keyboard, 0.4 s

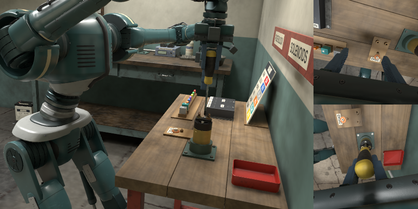R 169 146 904, 1 100 1, 99 -1 -12, 29. L 193 246 1084, -1 100 1, -26 1 -97, 78. Base. Camera 428, 2 30 96, 100 -6 0

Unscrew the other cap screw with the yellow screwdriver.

R> f5 x29
